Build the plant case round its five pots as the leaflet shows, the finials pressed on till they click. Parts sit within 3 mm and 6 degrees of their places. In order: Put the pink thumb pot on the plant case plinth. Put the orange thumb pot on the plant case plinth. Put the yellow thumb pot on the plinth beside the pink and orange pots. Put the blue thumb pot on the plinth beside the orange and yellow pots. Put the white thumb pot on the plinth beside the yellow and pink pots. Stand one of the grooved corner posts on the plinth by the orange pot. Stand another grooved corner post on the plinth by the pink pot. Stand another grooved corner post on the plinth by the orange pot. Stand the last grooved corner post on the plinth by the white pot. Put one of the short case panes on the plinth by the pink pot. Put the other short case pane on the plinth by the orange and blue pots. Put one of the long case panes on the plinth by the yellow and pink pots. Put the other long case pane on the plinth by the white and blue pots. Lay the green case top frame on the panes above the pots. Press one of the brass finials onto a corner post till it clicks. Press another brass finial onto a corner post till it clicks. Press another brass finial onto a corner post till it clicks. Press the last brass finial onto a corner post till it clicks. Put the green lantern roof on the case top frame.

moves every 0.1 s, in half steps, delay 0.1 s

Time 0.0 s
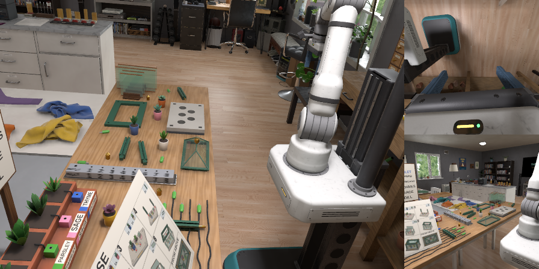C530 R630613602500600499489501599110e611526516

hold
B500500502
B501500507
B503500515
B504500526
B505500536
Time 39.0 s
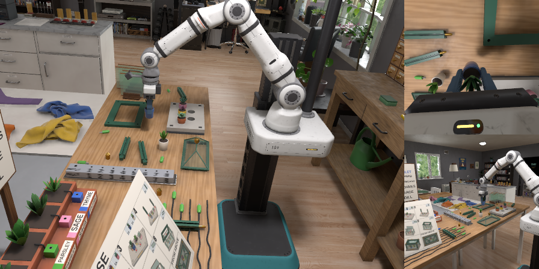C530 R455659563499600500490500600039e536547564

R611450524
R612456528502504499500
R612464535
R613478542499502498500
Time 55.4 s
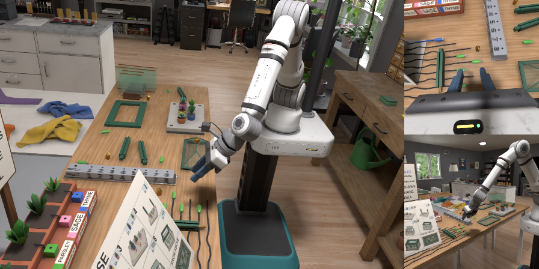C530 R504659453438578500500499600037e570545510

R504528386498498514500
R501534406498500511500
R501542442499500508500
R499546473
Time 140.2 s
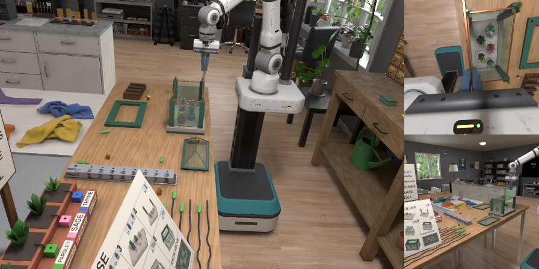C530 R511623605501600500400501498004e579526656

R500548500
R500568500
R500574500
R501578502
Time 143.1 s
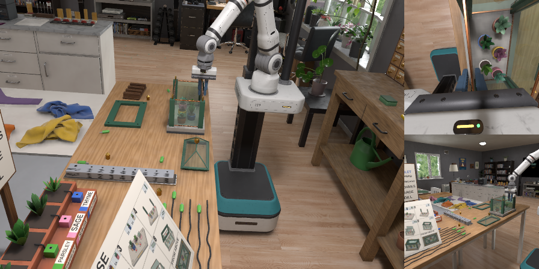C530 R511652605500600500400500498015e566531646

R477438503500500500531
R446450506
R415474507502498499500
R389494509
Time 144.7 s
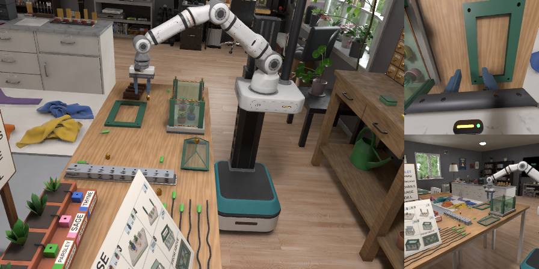C530 R440659611501600500400501496046e520565641

hold
R500502500
hold
hold
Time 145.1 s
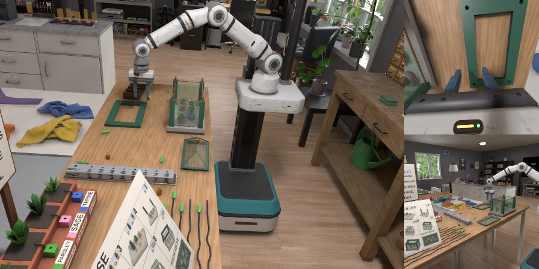C530 R439664611500600500400500496046e519567640

R500514500
R499532498500498500500
R499554498
R499570498
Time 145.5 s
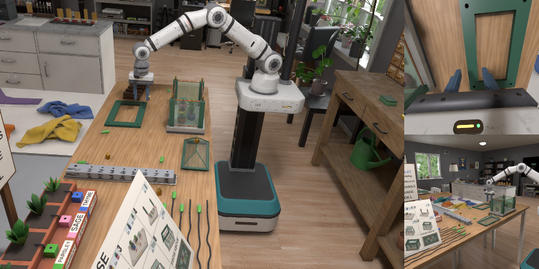C530 R439669611500600500400500496046e518569640

R502574499
R500566500
R500546500
R500526500500500500474
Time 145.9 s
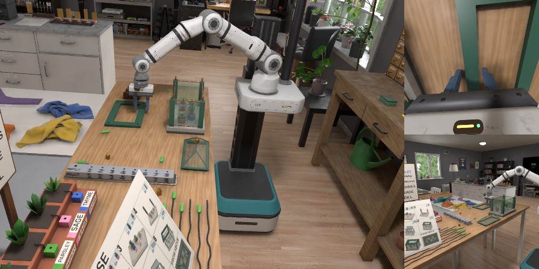C530 R439683611500600500400500496046e514575638

hold
hold
hold
hold
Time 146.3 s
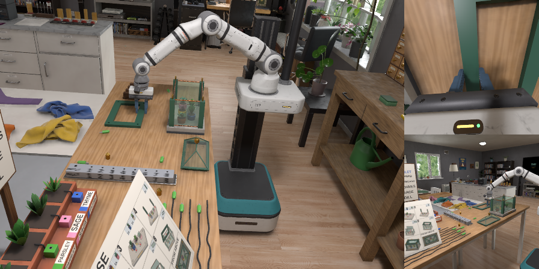C530 R439685610500600500400500496032e513577638

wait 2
R500486500
R500464500
R507436500
R518414501
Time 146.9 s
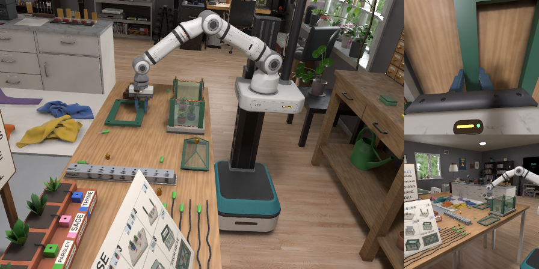C530 R439682610501600500400501496032e514576638

R538402501
R557398502
R567396502500502500500
R570398500
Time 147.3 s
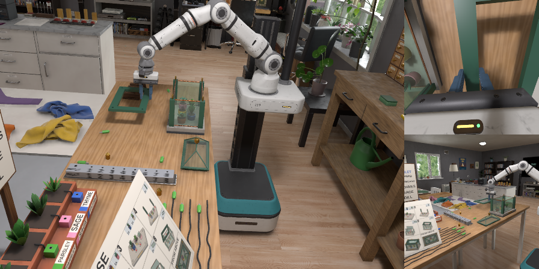C530 R446663611500600500400500496032e523561641

R574402499
R580406499
R589416498
R601432494
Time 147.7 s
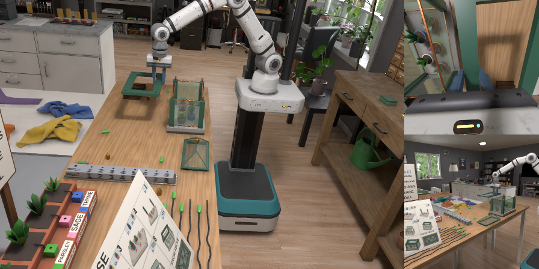C530 R462642611500600500400500497032e540545644

R611450491
R617468489500502500500
R620482486
R619494485
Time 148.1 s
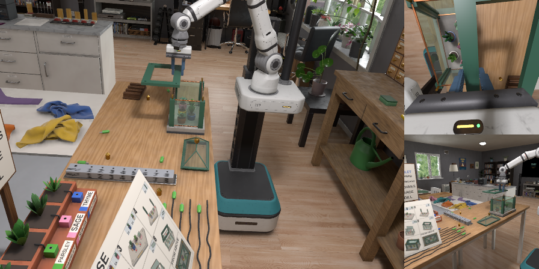C530 R485631609500600500400500497032e559533649

R609504485
R592516488
R560528492
R530538497
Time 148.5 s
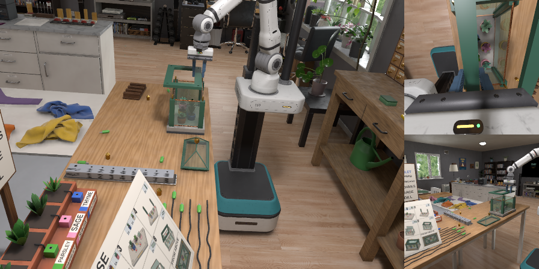C530 R505631607499600500400499498032e574528653

R512532499
R504516499
hold
hold
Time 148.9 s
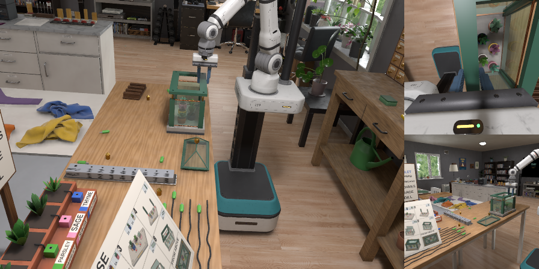C530 R511638606500600500400500498032e574528652

hold
R499500498
R499502498
R498504497
R499508498
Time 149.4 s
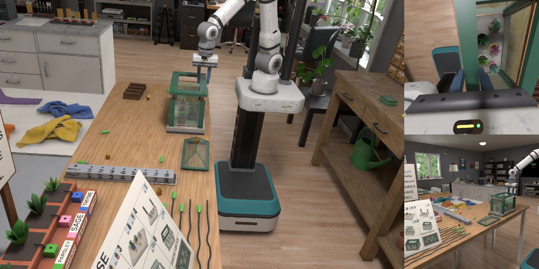C530 R511638606500600500400500498032e574528652

R500510500
R500510503
R498510501
R500510500
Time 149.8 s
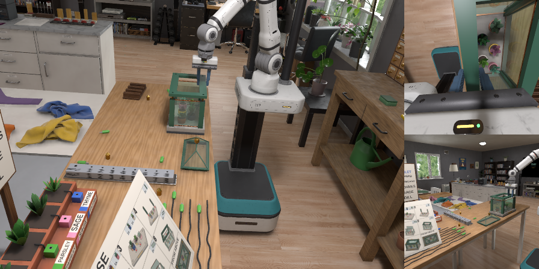C530 R511641606500600500400500498032e572529651

R500510500
R500508500
R500508500
R500510500
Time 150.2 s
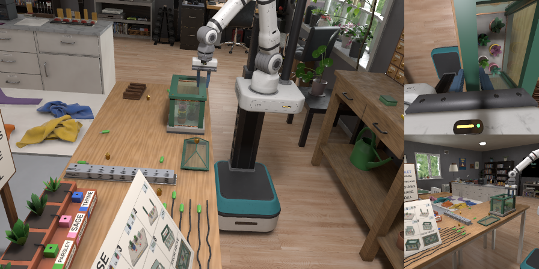C530 R511643606500600500400500498032e571529650

R500510500
R500510500
R500506500
hold
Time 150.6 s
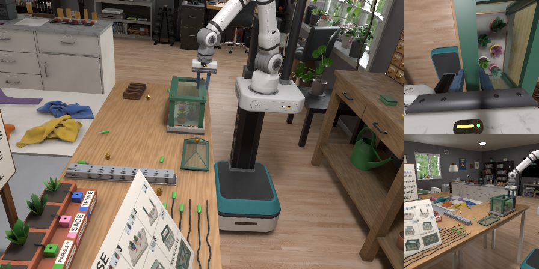C530 R511645606500600500400500498032e570529649

hold
R500498500
hold
hold
hold
R500500500500500500511
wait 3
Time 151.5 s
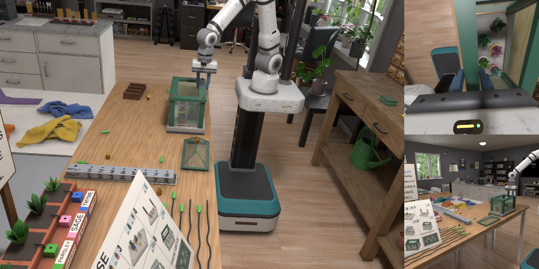C530 R511645606500600500400500498038e570529649

R500498500
R498480501
R494460502500502500490
R477452510500508500500
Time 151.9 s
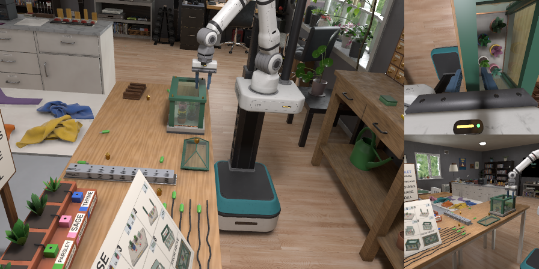C530 R511644606500600500400500498043e571529650

R455456520500514500500
R424474533500524500500
R400490544500530500500
R386500549500534500500
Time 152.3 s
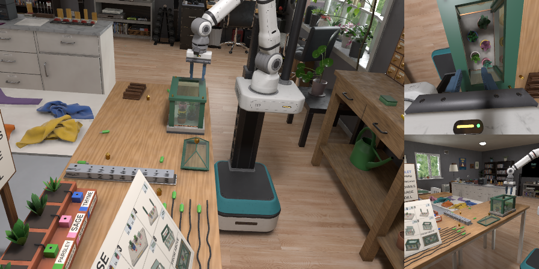C530 R502635610500600500400500508043e570529652

R385502550500536500500
R386504552501536502500
R387508553501536502500
R392522557501536502500
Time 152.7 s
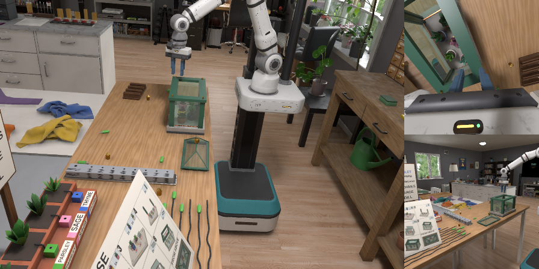C530 R478635620501600500406501533033e554535651

R399536562501538502500
R410554566501538502500
R422570569500538503500
R435580570500538503500
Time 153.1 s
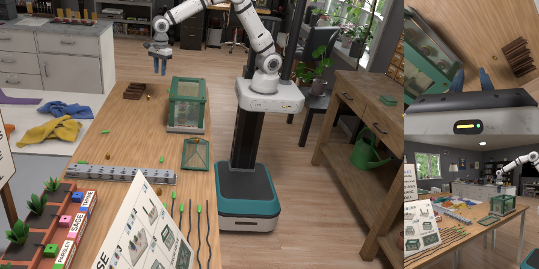C530 R456642633501600500418501557033e538544654

R445586570501536502500
R455586560501530502500
R464584548501524502500
R479570529500516500500
